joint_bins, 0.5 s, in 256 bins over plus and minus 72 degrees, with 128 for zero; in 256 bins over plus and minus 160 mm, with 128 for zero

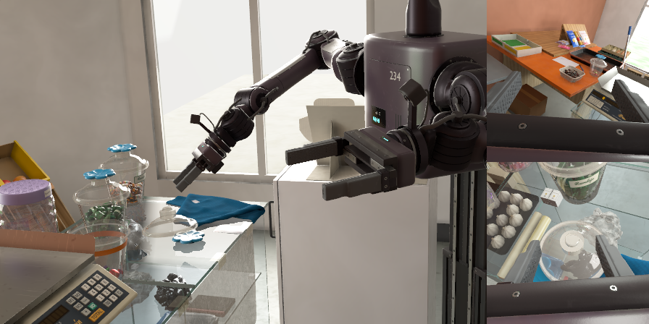R joints 72 104 -95 126 -20 -24 -74, 483 -420 123, 76 -6 -65, -16 -98 -10, 66. L joints -1 35 52 126 -61 -22 -107, 513 447 376, 100 -2 -7, -2 -99 13, 110. Torso joints 844. Base. Camera 883 1260 638, -31 -91 -26, -94 34 -6

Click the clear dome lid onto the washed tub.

126 123 127 123 131 128 127 153 128 128 128 128 128 128 128 255 128 128 128 128
